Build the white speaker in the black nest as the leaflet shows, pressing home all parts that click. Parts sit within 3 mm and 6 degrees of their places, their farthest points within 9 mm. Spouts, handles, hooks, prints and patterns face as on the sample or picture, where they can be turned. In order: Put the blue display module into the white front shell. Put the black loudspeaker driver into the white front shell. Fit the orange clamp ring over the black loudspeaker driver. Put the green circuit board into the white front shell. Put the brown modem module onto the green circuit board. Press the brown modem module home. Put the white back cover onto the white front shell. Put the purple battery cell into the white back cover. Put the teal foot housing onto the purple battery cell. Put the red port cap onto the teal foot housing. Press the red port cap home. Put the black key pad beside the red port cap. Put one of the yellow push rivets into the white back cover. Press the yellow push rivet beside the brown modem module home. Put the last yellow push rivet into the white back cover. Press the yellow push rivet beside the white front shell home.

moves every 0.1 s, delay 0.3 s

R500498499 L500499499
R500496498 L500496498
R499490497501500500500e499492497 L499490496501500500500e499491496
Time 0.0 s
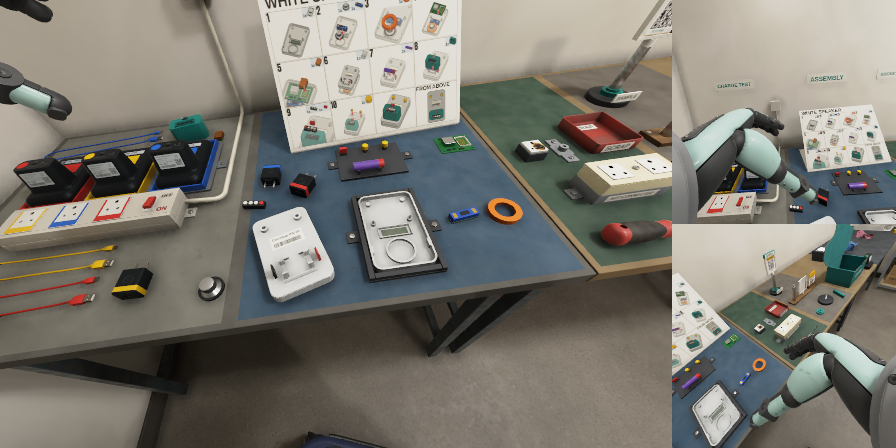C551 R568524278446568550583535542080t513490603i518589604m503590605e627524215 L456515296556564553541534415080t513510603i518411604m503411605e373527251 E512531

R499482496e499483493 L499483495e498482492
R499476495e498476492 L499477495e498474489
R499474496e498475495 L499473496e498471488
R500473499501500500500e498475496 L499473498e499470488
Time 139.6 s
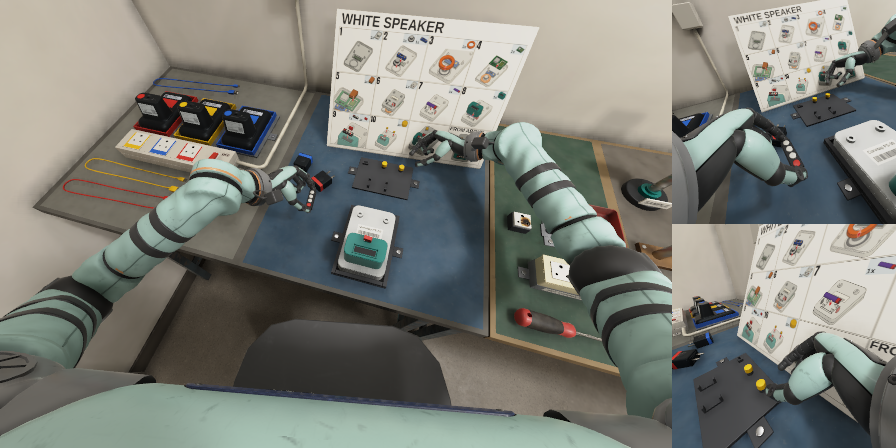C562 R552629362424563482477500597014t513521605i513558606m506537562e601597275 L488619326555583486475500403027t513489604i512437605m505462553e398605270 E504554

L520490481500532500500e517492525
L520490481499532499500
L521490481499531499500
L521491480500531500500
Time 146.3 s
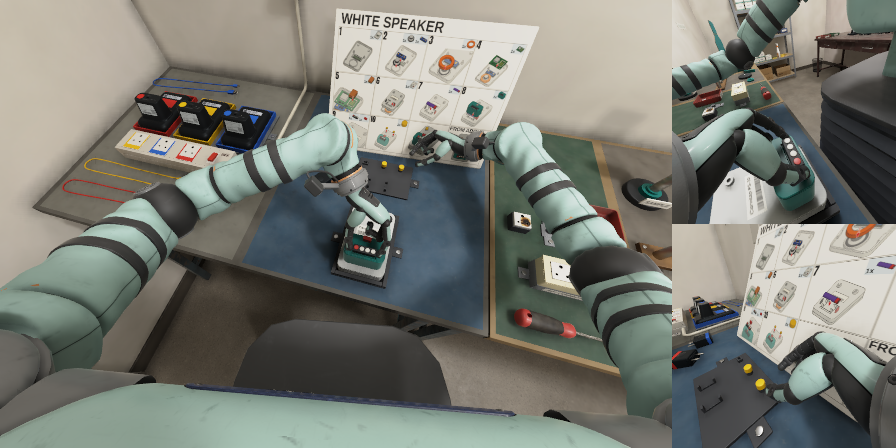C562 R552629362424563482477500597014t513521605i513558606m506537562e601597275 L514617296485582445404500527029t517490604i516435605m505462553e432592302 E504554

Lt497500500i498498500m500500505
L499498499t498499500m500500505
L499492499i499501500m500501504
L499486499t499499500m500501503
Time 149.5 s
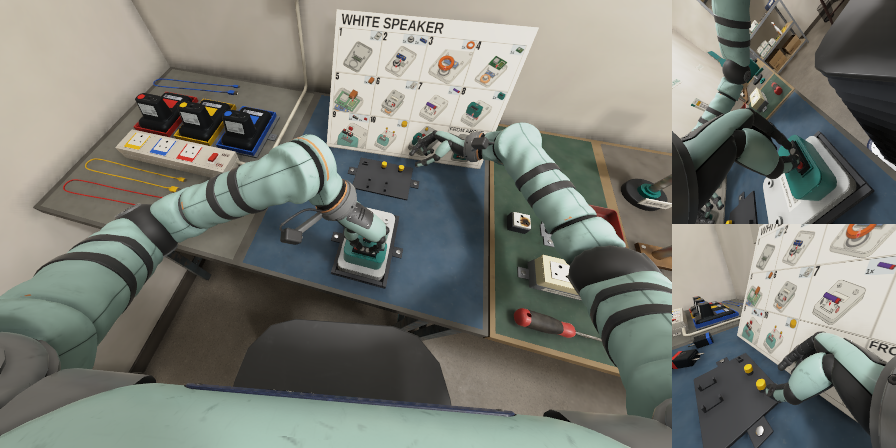C562 R552629362424563482477500597014t513521605i513558606m506537562e600597275 L514614296504600499404504528004t513472603i513448605m505463563e424598296 E504554

L500515501t500509502
Lt500510502
Lt500511502i499494500
Li499493501
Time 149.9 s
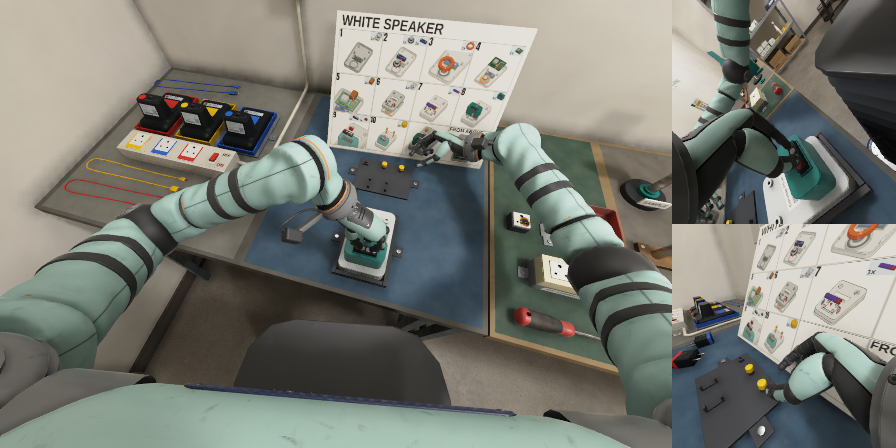C562 R552629362424563482477500597014t513521605i513558606m506537562e601597276 L514614296504600500404504528003t512472603i513448605m505463563e424598297 E504554

Lt500512503
Lt501507503i500497501
R499500500 L500513500t501492498i502511497m500500498
R493505498 L500506500t503480492i504522490m500500497
R486511496 L500499500t503476489i504526487m500500498
R484511495 L500495499t501491496i501508496
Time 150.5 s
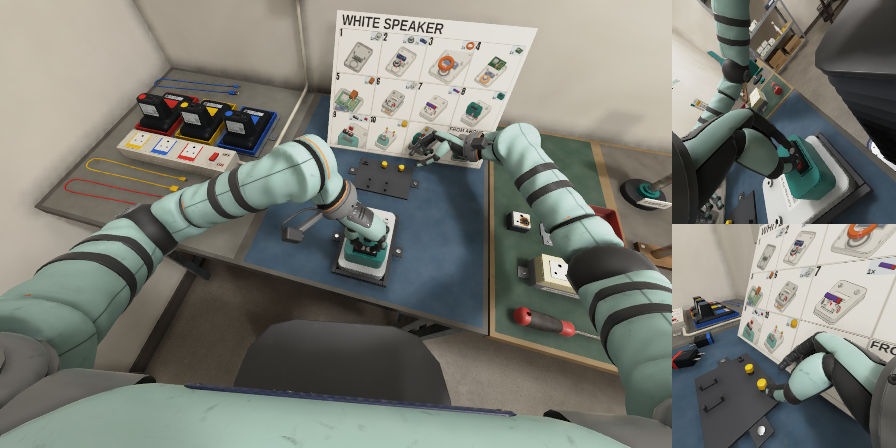C562 R552629363424563482477500597014t513521605i513558606m506537562e600597276 L514614296504600500404504528004t513472603i513447604m505463563e424598297 E504554

R485509495 Lt500511503i499486504m500500501
R491504495 Lt500526504i498472505m500500502
R497500497 Lt500527503i498472504
hold
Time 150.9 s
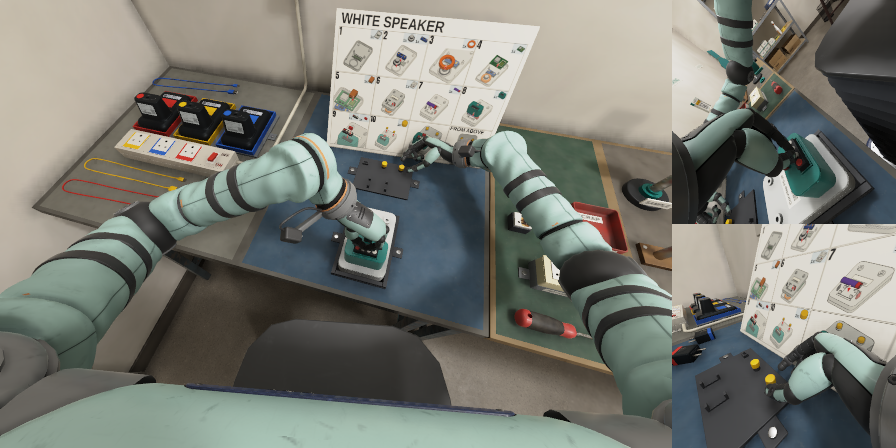C562 R546634360424563482477500597014t513521605i513558606m506537562e598599274 L514614295504600499404504527000t513465601i515458601m506463560e423597296 E504554

L500499500
hold
R499499499
hold
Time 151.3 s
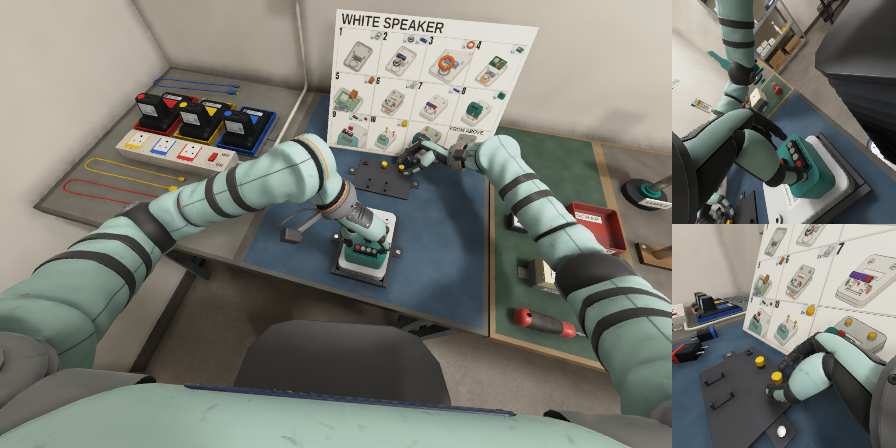C562 R545635360424563482477500597014t513521605i513558606m506537562e597600274 L514614296504600499404504527032t513491604i513429606m506463562e423597296 E504554

hold
Rt500505500i500494500 L499493501499498500500
L499487505498495500500e501495504
Rt500505500i500494500 L498490514495488501500
Rt500505500i501494500 L497496523491481501500t500496500i500502500
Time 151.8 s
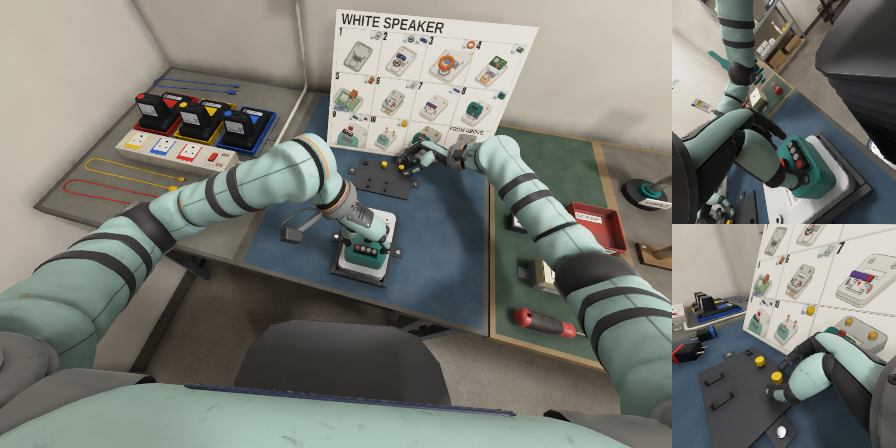C562 R545635360424563482477500597013t513521605i513557606m506537562e597600274 L514613296504600499404504527035t513493604i512428605m506463562e423597296 E504554

Rt500505500i501494500 L496499529489476501500t500490500i500508500
Rt500503500 L495500532488474500500t500488500i500511500
Rt500504498i500495498m500500499 L494501532487474499500t500498500i500501500e495503496
Rt501507497i501492496m500500497 L494501532488473497500t500494499i501505499m500500499
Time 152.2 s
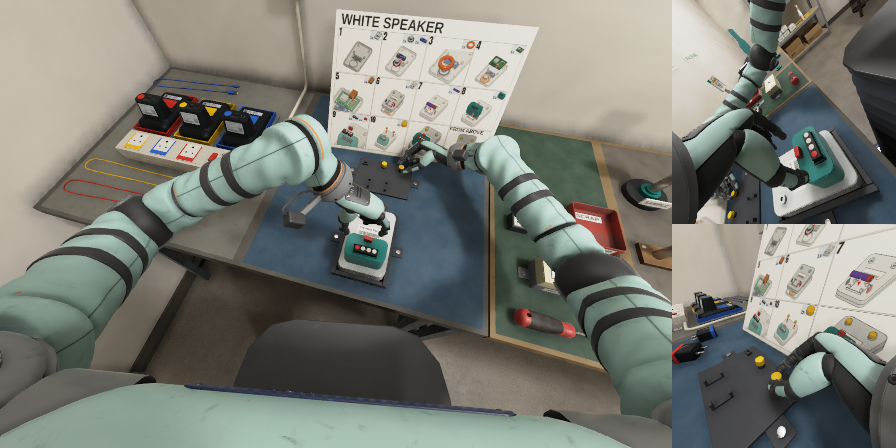C562 R545635360424563482477500597004t513526605i513550606m506537562e597600274 L513610303504599490400504505033t513492604i512429605m506463562e422595298 E504554

Ri501493497 L495501531489473496500t500498500i500504500m500500501
Rt500509498i501492498m500500497 L494502531489473495500t500497500
Rm500500497 L494501531489473494500i500502500m499500500
L494501531490473493500t500494499i501507498m500500498
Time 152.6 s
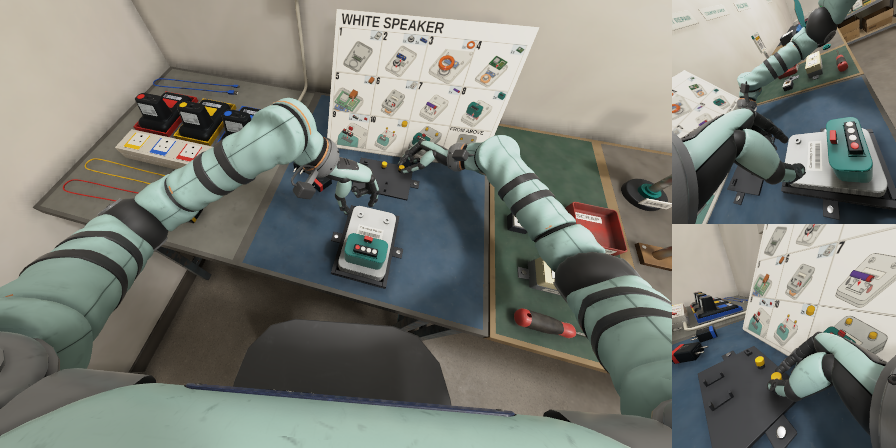C562 R545635360424563482477500597003t513527604i513549605m506537561e597600274 L512611317514595474407504464020t513483604i513437605m506463562e420595297 E504554

L494502531491473491500t499500500i500502500m500500499
R500497499t501508498m500500497 L494502530492473490500t500497500i500504500e502515488
R500491499 L494502529493473490500t500502501i500497501m500500501e505516488
R500484499 L494502529494472490500e506516488
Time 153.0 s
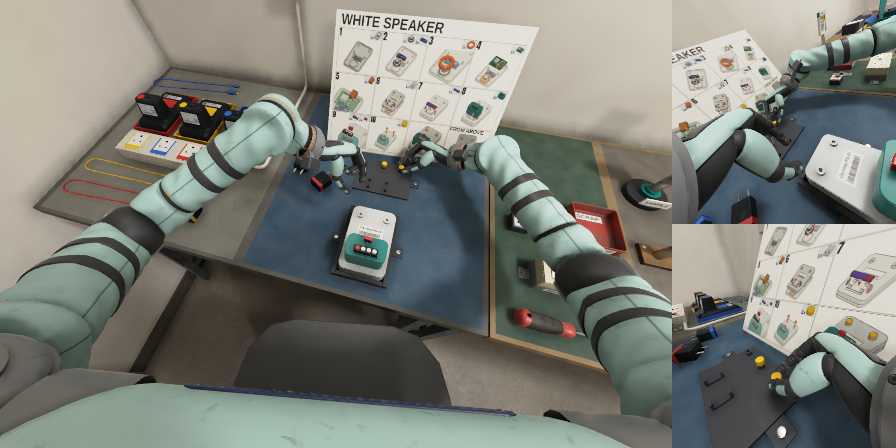C562 R545635360424563482477500597003t513528605i513549606m506537557e597600274 L510612332535588467429502429013t513479604i513443604m505463561e418597294 E504554

R499482498 L494501528496472489500i500497500e509517487
R499483498 L494501528497473488500
R500489499 L495503526498474488500
L496504524499476489500
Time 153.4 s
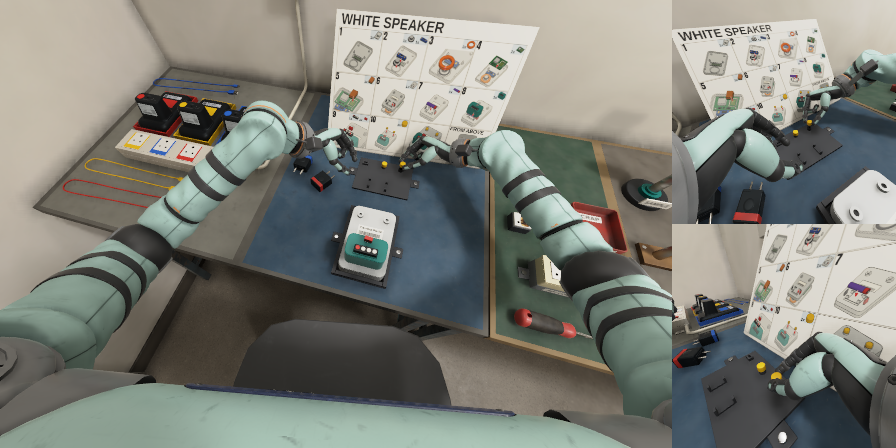C562 R545631360424563482477500597003t513527605i513549606m506537555e599599274 L508612346560577478464501407016t513481605i513441605m505463562e419603289 E504554

L497506518500482492500
R499498499 L499507510501488495500
L500504504501493497500
hold
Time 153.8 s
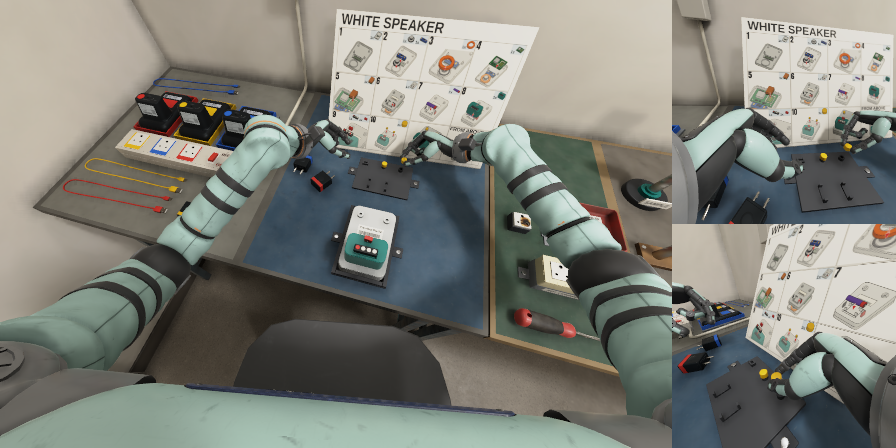C562 R545628360424563482477500597003t513527605i513549606m506537555e600598274 L507614358576565500500500400016t513481605i513440605m505463562e425610283 E504554

hold
hold
hold
R497497491
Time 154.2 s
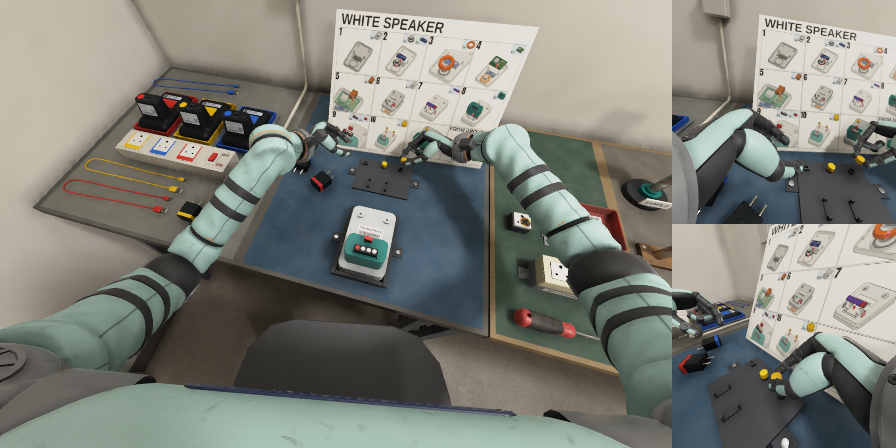C562 R545628360424563482477500597003t513527605i513549606m506537555e600598274 L507616360578562507509500400016t513481605i513440605m505463562e428614280 E504554

R494496482
R491494472
R487493463
R485493458
R485492456500499501500 L499499499
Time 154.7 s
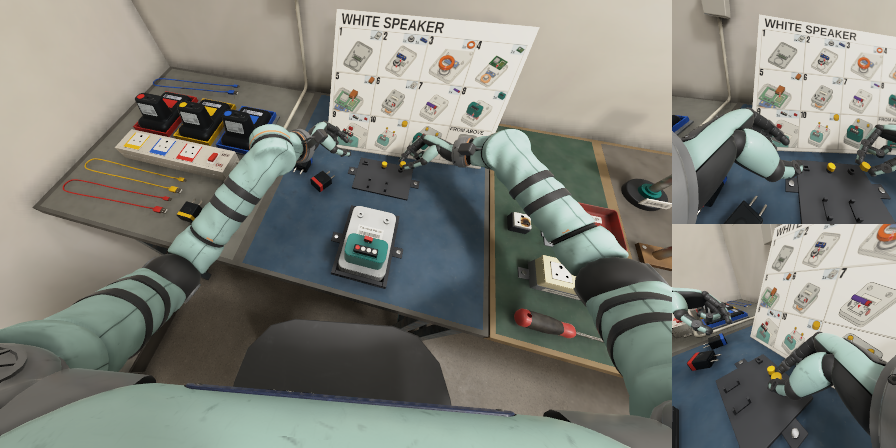C562 R543627355424563483478500597003t513527605i513549606m506537555e603598271 L507616360578562507509500400016t513481605i513440605m505463562e428614280 E504554

R485492455
R485493456
R485495458
R486497462
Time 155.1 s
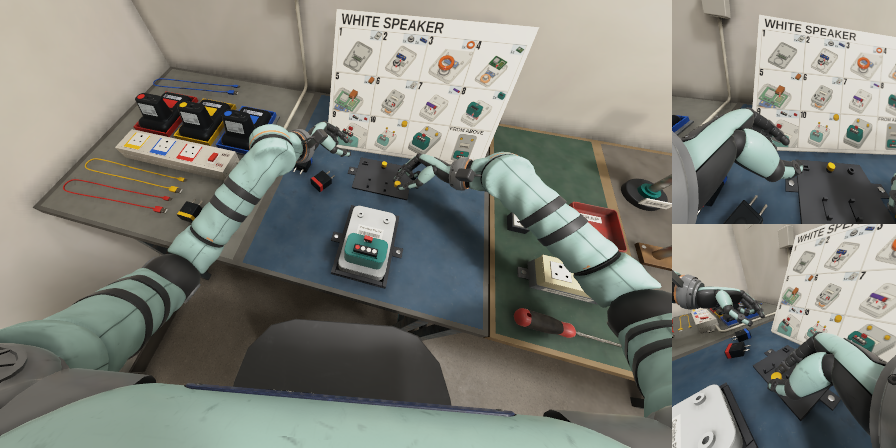C562 R537624337424563483478500597003t513527605i513549606m506537555e611600259 L507616360578562507509500400016t513481605i513440605m505463562e428614280 E504554

R491503474500498500500
R495508486
R497506494
hold
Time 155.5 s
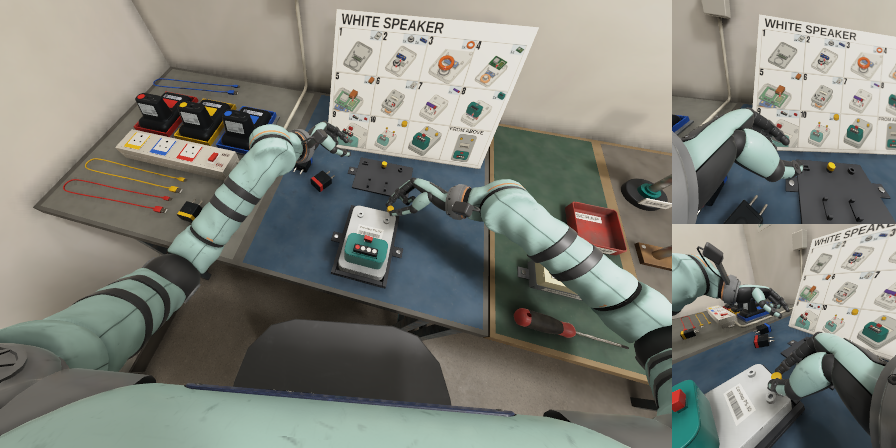C562 R531623320424563483477500597003t513527605i513549606m506537555e616600249 L507616361578562507509500400016t513481605i513440605m505463562e428614280 E504554

hold
hold
R500500500
R500502500
R499504500
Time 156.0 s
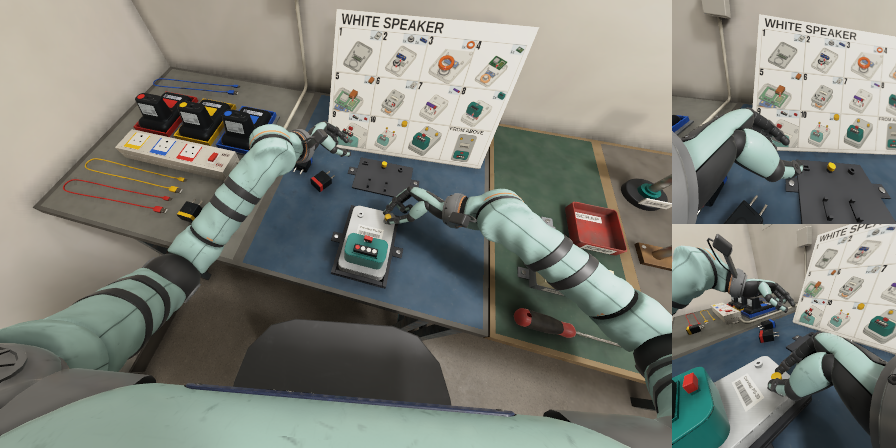C562 R530625318424563481476500597003t513527605i513549606m506537555e615602246 L507616361578562507509500400016t513481605i513440605m505463562e428614280 E504554

R499504499
R499503499
hold
hold
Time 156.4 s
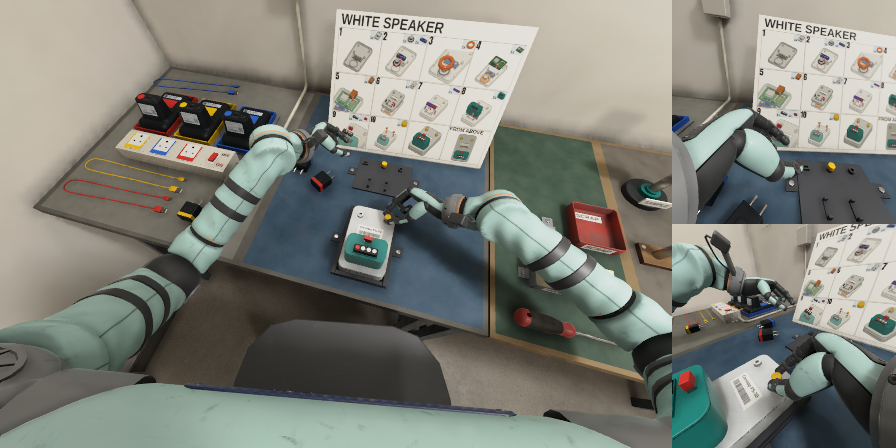C562 R530627319424563481476500597003t513527605i513549606m506537555e615602247 L507616361578562507509500400016t513481605i513440605m505463562e428614280 E504554

R500499499500501500500t501507498
Rt500503499i500497499
Rt500499500i500501500
R499499499
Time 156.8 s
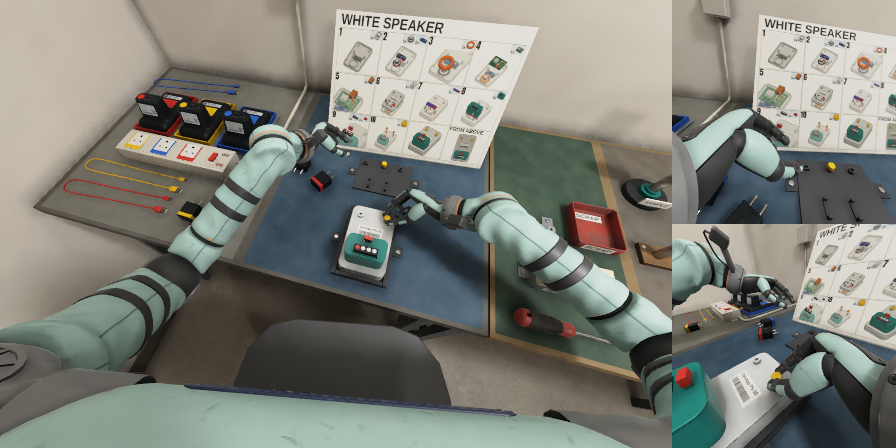C562 R530628319424563481476500597003t513527605i513549606m506537555e615603246 L507616361578562507509500400016t513481605i513440605m505463562e428614281 E504554

Rt500498500i500502500
Rt500498500i500502500
Rt499495500i499505500
Rt500495500i500507500m500500504
Rt500498500i500505500
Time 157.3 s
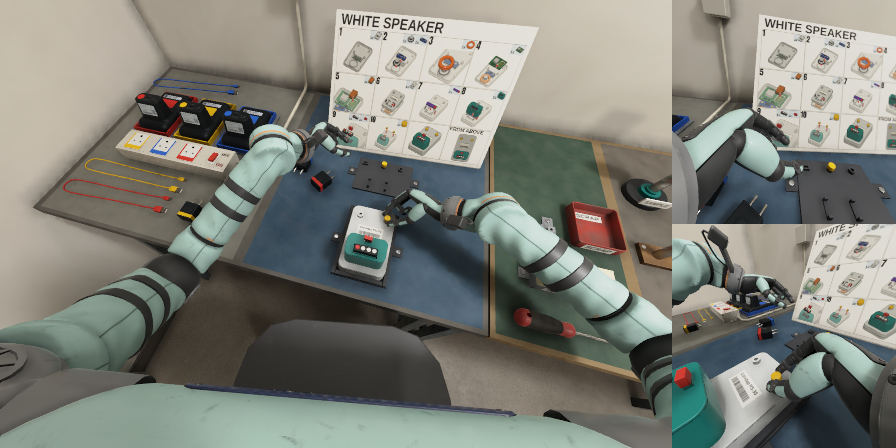C562 R530628318424563482477500597006t513525605i513551606m506537555e614603246 L507616361578562507509500400016t513481605i513440605m505463562e428614280 E504554

Ri500502499
Rm500500502
hold
Rm499500502
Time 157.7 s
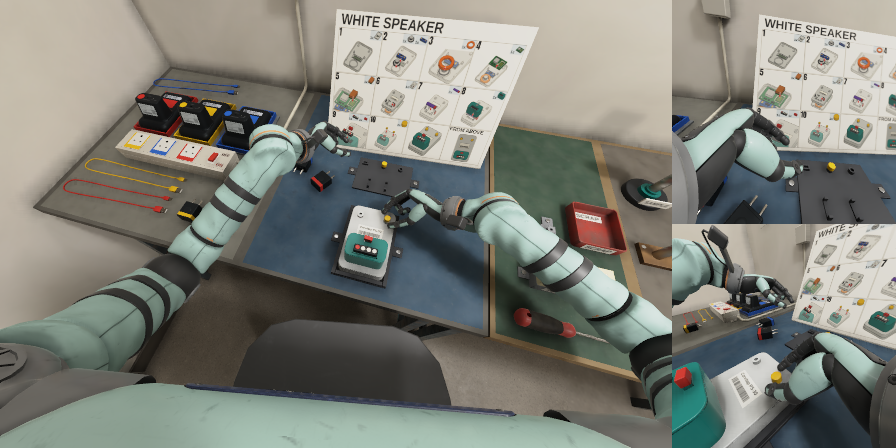C562 R530628318424563482477500597013t513521605i513557606m506537558e614603246 L507616361578562507509500400016t513481605i513440605m505463562e428614280 E504554

R499495499
R499491499m500500502
R500489499
R500490498
R502493494m500500501
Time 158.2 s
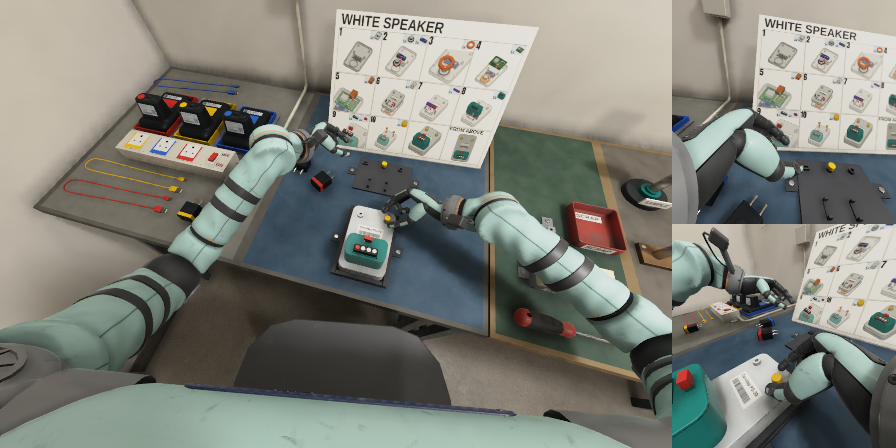C562 R530627318424563482477500597012t513522605i513557605m505537561e615603246 L507616361578562507509500400016t513481605i513440605m505463562e428614280 E504554

R503495489
R503498489e503500491
R503500491e501502493
R501502495e500502496
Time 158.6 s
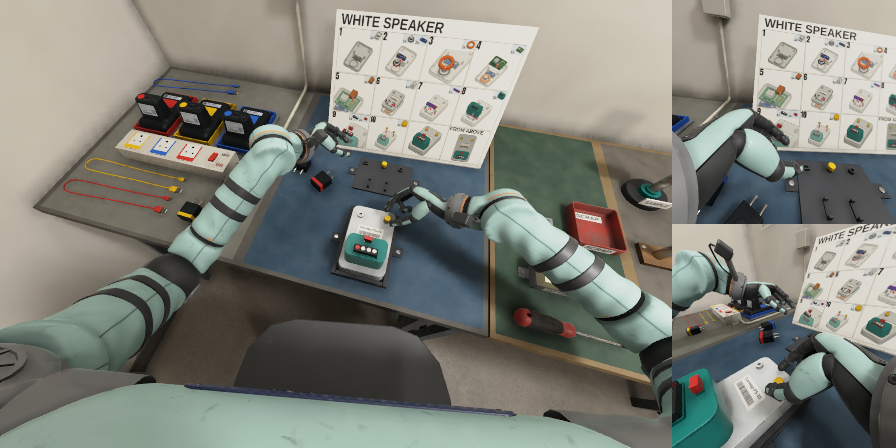C562 R531624317424563482477500597012t513522605i513557605m506537562e616601246 L507616360578562507509500400016t513481605i513440605m505463562e428614280 E504554

R500503498e499501499
R499504499e498502500
R499505499e497503500
R499507499e497503500
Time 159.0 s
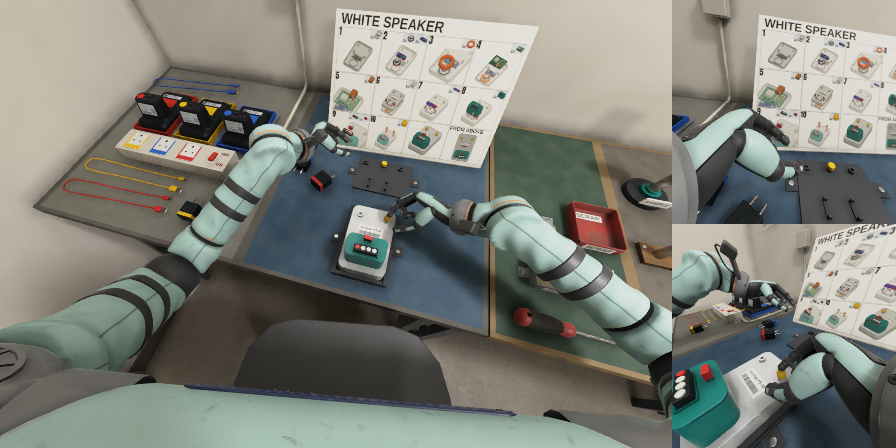C562 R532624314424563482477500597012t513522605i513557605m506537562e617601242 L507616360578562507509500400016t513481605i513440605m505463562e428614281 E504554

R499509498e497504499
R499509498i498501501e497504500
R499508498498499499500e497503500
Ri498502501e498502501
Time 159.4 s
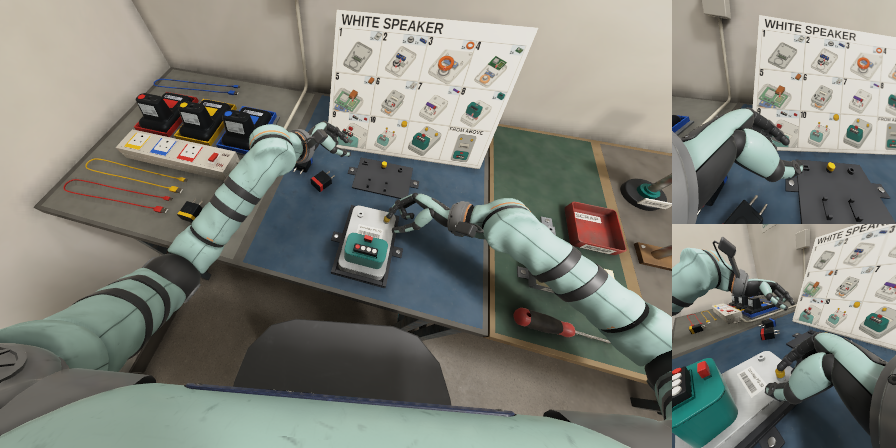C562 R532626315424562483477498597012t513522605i514555605m505537562e617602242 L507616361578562507509501400016t513481605i513440605m505463562e428614281 E504554

Ri497502501
hold
Ri497503501
Ri496503501 L500499500
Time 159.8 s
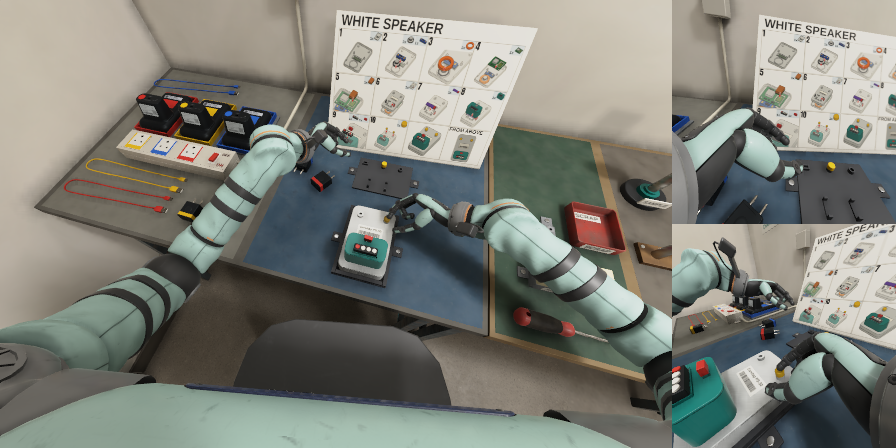C562 R532626315423562483476498597012t513522605i515555605m505537562e617602242 L507616361578562507509500400016t513481605i513440605m505463562e428614281 E504554

R498504498 L505502501500502500500
R498499498 L511506503500503500500
R499493498498501499500i495503500 L517512505500505500500
R501487499499502499500 L524516505500507500500
R511481503500507500500i499501500 L527517504500507500500
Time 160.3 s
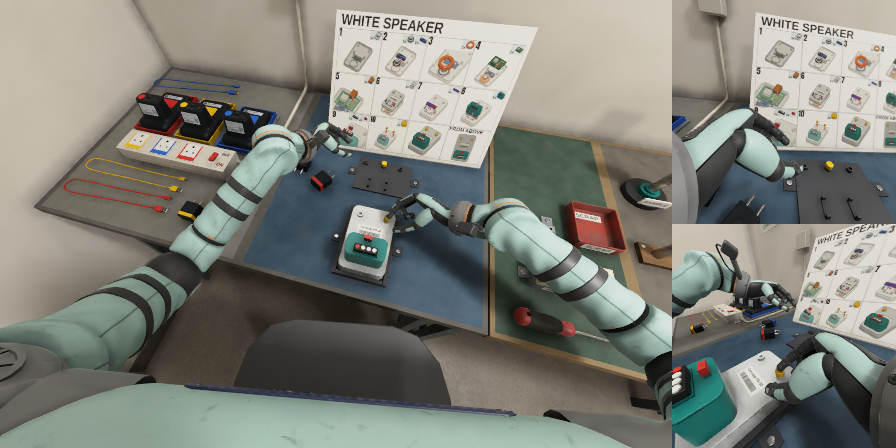C562 R532626315424562482476499597012t513522605i514556606m505537562e617602242 L508617361578562506507500400016t513481605i513440605m505463562e429613282 E504554

R523478506500514500500i500499499 L526516504500507501500
R532476508499520500500t500495500i501504499 L521513503501506501500
R535475511500523501500t500489500i501510500 L514509502501504500500
R536475512500524500500t500487500i501512500e502501481 L507505501
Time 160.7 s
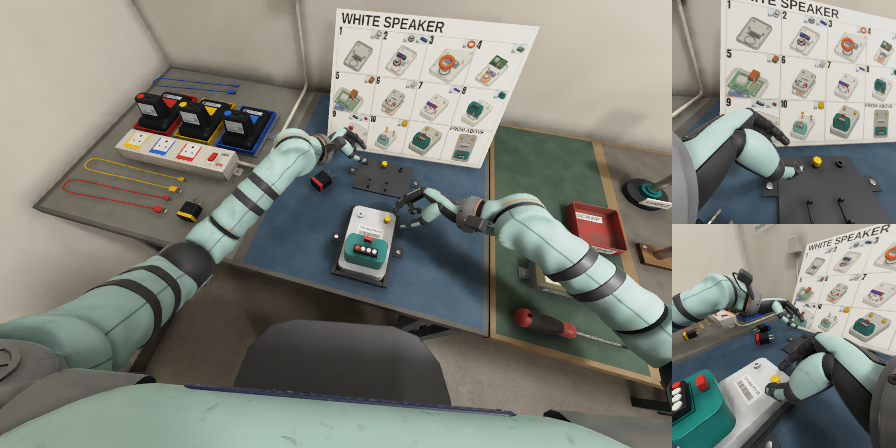C562 R536620315423562488485500599013t513522605i512559606m505537562e619599241 L519625363578562497497500400016t513481605i513440605m505463562e434611285 E504554

R536475512500524500500e499503485
R535477512500523500500e498504489
R533480511500522500500e497505493 L499498499
R526486509501517500500e496506496
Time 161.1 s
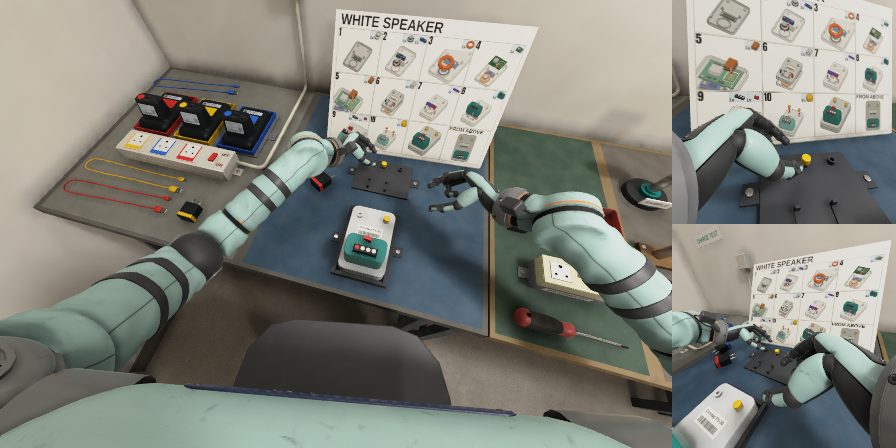C562 R551610321423562514519501598028t513511605i513568606m505537562e622597233 L524629364578563494492501400016t513481605i513440605m505463562e439609288 E504554

R517495506501512500500e495507498
R508499503500507500500e496506500
hold
R499498499
